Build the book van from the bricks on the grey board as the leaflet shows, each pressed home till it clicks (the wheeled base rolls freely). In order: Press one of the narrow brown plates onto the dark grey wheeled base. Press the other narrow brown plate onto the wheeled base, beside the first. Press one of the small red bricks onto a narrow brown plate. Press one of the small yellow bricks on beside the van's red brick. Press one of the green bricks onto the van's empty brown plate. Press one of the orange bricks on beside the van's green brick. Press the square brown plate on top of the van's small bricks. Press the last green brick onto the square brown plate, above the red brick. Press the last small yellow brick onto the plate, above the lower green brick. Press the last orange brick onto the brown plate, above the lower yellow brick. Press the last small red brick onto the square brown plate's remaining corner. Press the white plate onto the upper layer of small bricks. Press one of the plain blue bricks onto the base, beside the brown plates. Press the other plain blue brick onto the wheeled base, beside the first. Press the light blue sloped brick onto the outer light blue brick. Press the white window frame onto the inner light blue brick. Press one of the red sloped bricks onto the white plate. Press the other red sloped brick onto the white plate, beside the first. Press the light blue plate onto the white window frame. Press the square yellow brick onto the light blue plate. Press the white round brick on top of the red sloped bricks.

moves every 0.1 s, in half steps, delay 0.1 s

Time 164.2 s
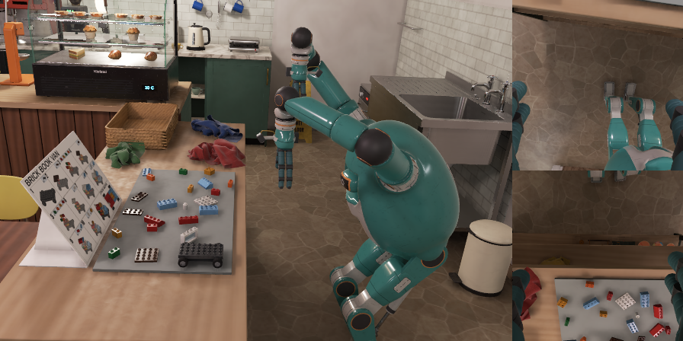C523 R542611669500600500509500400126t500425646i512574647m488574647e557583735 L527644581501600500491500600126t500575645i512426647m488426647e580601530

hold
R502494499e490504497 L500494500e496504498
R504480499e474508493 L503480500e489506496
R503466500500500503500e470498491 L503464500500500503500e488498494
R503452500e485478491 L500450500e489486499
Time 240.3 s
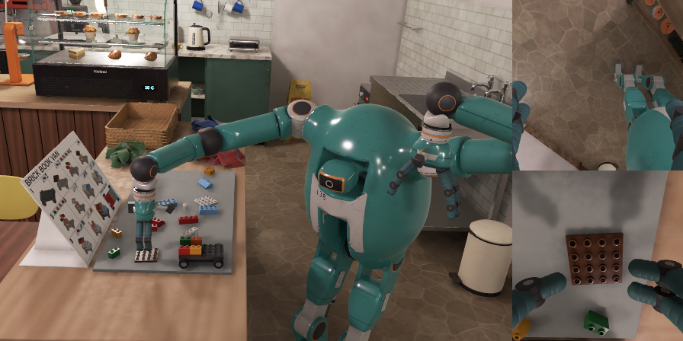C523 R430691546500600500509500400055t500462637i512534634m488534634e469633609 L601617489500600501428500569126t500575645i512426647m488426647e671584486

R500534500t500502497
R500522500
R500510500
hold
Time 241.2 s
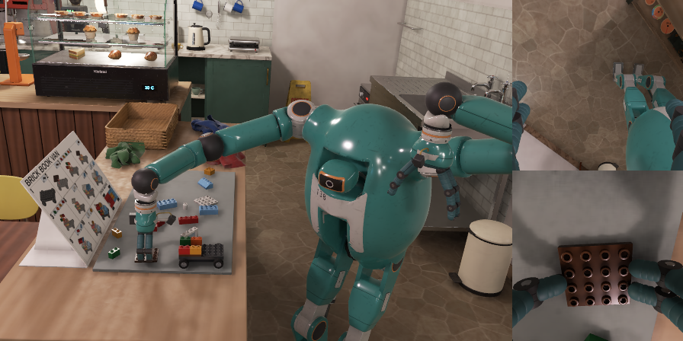C523 R430697546500600501509501400049t500466632i512532632m488532633e469635608 L601617489500600501428500569126t500575645i512426647m488426647e671584486

Rt500503499i500499500m500499500
hold
Rm500498500
Rt500503499i500498499m500498499
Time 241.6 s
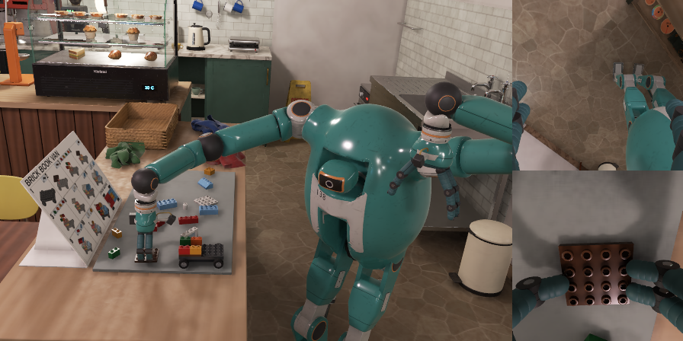C523 R430697546500600500509500400048t500467631i512532633m488532633e469636609 L601617489500600501428500569126t500575645i512426647m488426647e671584486

Ri500497499m500497499
Rt500504499
Rt500505498i500496498m500497499
R500496500
R500490500
R502476499
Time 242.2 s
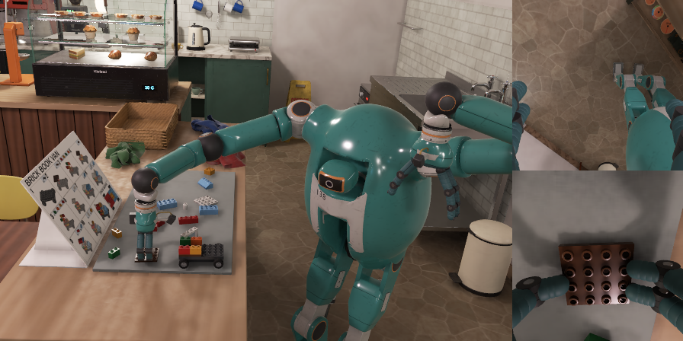C523 R430696546500600500509500400048t500467631i512532632m488532632e469635609 L601617489500600501428500569126t500575645i512426647m488426647e671584486

R504462499m500496499
R517444499500502500500e490472513
R537430499
R568436495499502498500
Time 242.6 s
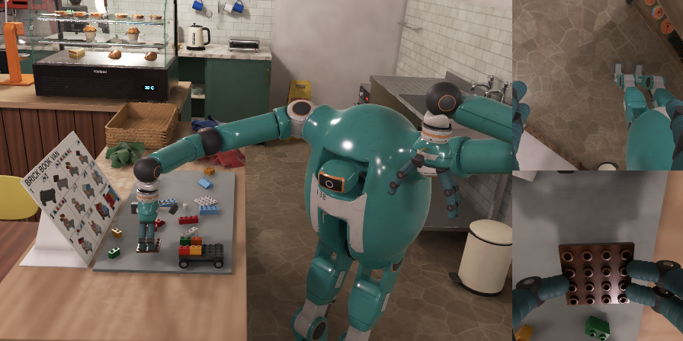C523 R434683545499600500508500400048t500467631i512532632m488532632e467630612 L601617489500600501428500569126t500575645i512426647m488426647e671584486

R598456492
R603480493502502499500
R592496494502502499500
R572508494
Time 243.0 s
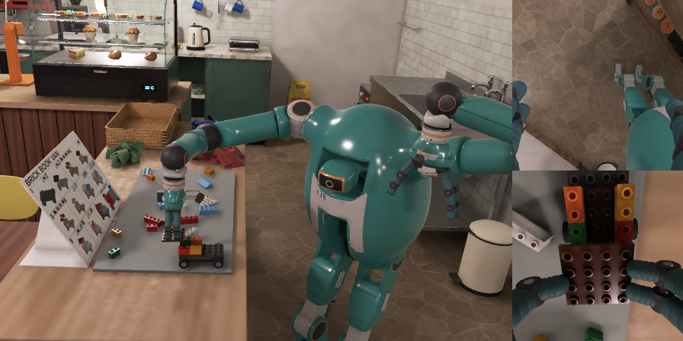C523 R455678544499600500507500400048t500467631i512532632m488532632e466631616 L601617489500600501428500569126t500575645i512426647m488426647e671584486

R548508496
R526506497
hold
hold
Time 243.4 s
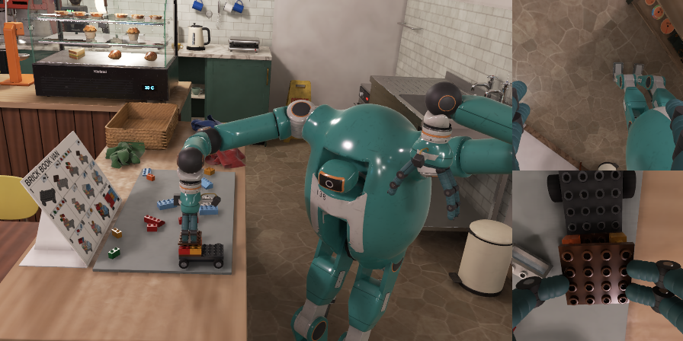C523 R461679543499600500507500400048t500467631i512532632m488532632e467633616 L601617489500600501428500569126t500575645i512426647m488426647e671584486

R500506503500498503500
R502512503499496508500
R501512502
R500508500500498503500
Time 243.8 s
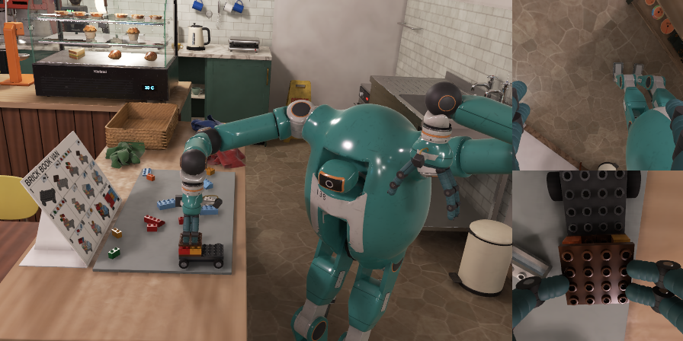C523 R461681544496600500508500400048t500467631i512532632m488532632e467634617 L601617489500600501428500569126t500575645i512426647m488426647e671584486

R500506500
hold
hold
hold
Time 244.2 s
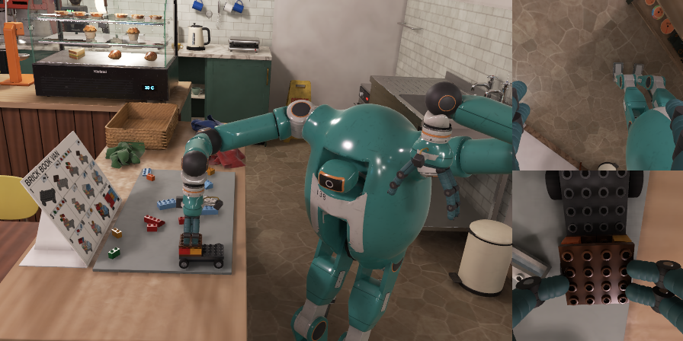C523 R461681544495600500509500400048t500467631i512532632m488532632e467634617 L601617489500600501428500569126t500575645i512426647m488426647e671584486

R500502500
R500506500
R500514500
R500522500
R500528500
R501532502
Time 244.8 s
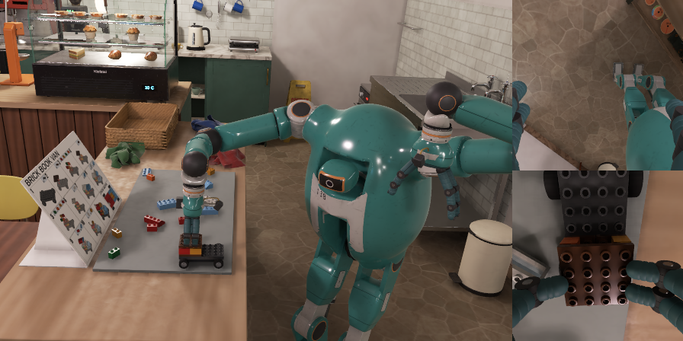C523 R461682543495600499509499400049t500466630i512532631m488531631e467635617 L601617489500600501428500569126t500575645i512426647m488426647e671584486

hold
R500526503
hold
hold
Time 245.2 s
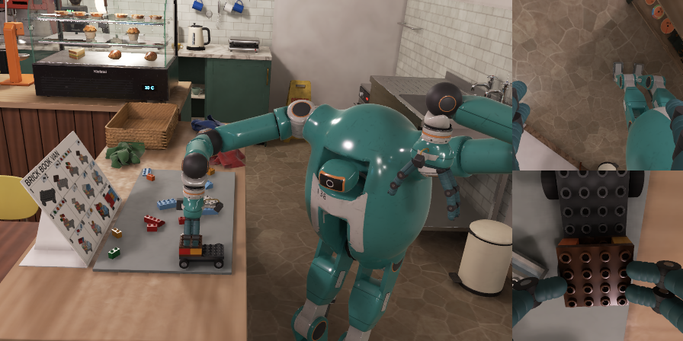C523 R461683543495600499509499400049t500465629i512532630m488531631e467635617 L601617489500600501428500569126t500575645i512426647m488426647e671584486

R500512503t500506500i500497501m500497501
R500502503t500502500i500499500m500499500
R498496501t500499500i500501500m500501500
R498492501t500498501i500502502m500502501
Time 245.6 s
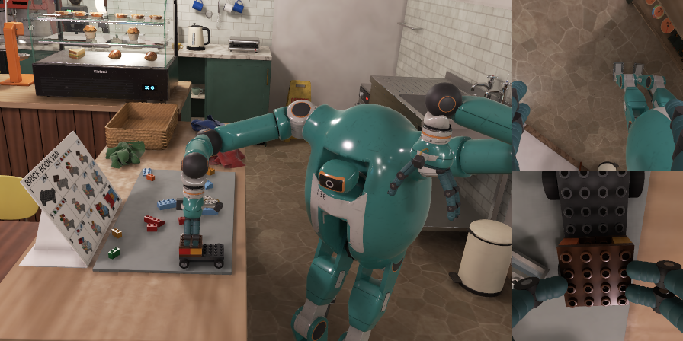C523 R461683543495600499509500400049t500466630i512532631m488532631e467635617 L601617489500600501428500569126t500575645i512426647m488426647e671584486

R500480500t500496505i500503505m500503504
R500466500t500495508i500503508m500504508
R500442500t500496507i500504507m500503507
R500426500t500498505i500504505m500505506e492448496
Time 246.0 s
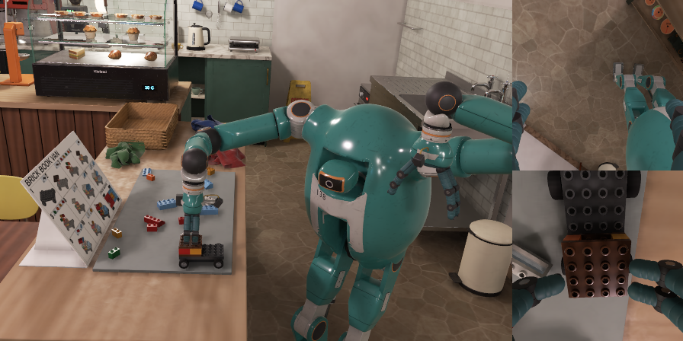C523 R461678543495600499509500400057t500462635i512535636m488535635e467633617 L601617489500600500428500569126t500575645i512426647m488426647e671584486

R500440500e492444499
R498462501e494464499
R500486500e499488498
R500496500
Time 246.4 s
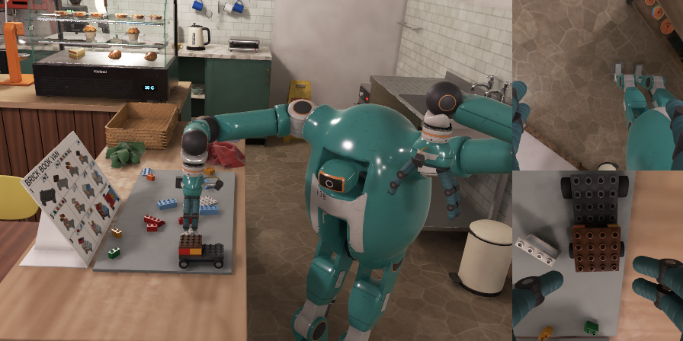C523 R461665544495600499509500400063t500460640i512539641m488540641e465623616 L601617489500600501428500569126t500575645i512426647m488426647e671584486

R500500500
hold
Rt500499500
hold
Rt500498501i500502501m500501501
Rt500490505i500510505m500509505
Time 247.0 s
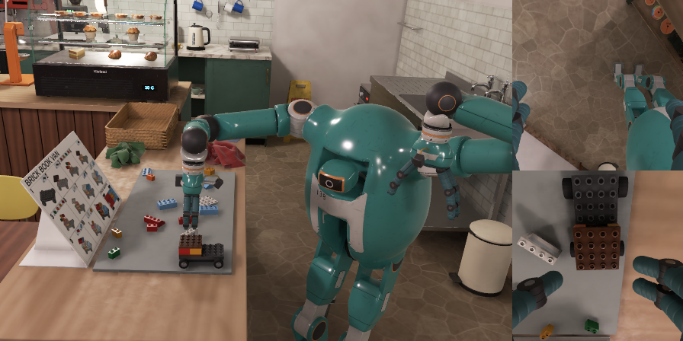C523 R461665544495600499509500400064t500459640i512540641m488540641e465623616 L601617489500600501428500569126t500575645i512426647m488426647e671584486

Rt500478507i500517506m500520506
Rt500473505i500524505m500528504
Rt500478501i500521502m500519502
Rm500511500
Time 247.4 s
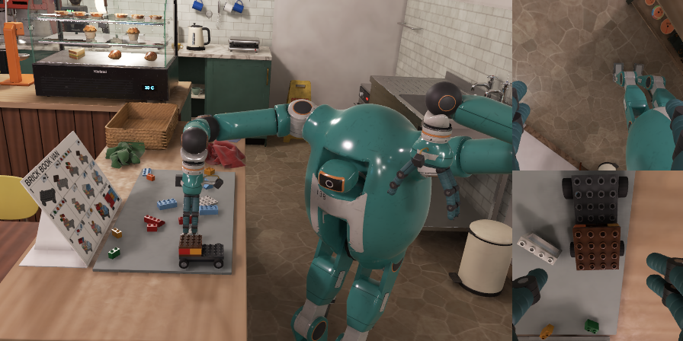C523 R461665544495600499509500400114t500433647i512562647m488566647e465623616 L601617489500600501428500569126t500575645i512426647m488426647e671584486

Rt500494498i500508499m500506499
Rt500497499
Rt500499500
B502498505
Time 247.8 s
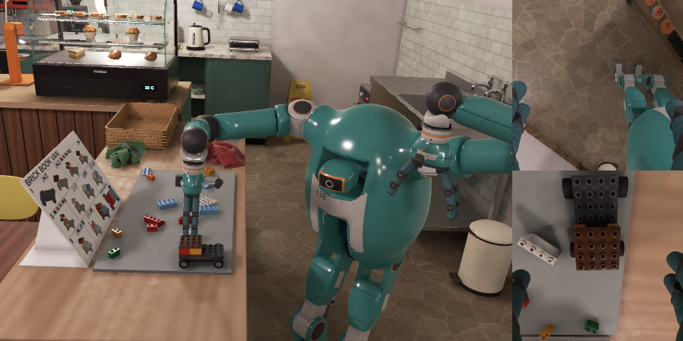C523 R461665544495600499509500400126t500425645i512573647m488574647e465623616 L601617489500600501428500569126t500575645i512426647m488426647e671584486

B506491519
B512483536
B517478548
B518477550
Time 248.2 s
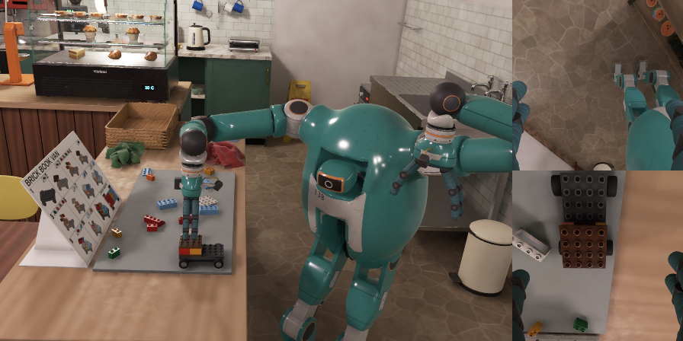C523 R460665535495600499516500401126t500425646i512574646m488574646e456623605 L603617491500600501423500563126t500575645i512426647m488426647e673584495

B515481542
B509489526
hold
hold
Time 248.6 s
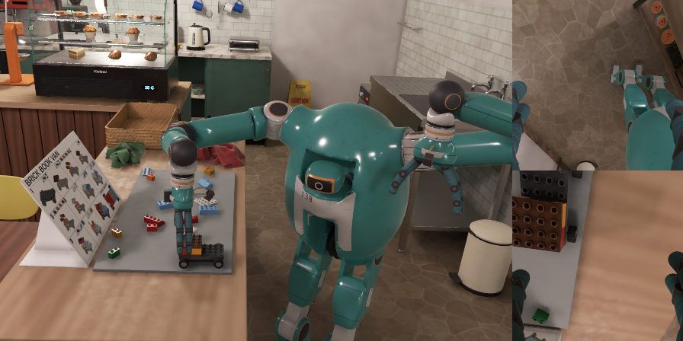C523 R457665521496600499527500404126t500425646i512574646m488574646e448623593 L604617493500600501416500555126t500575645i512426647m488426647e675584503

hold
hold
hold
hold
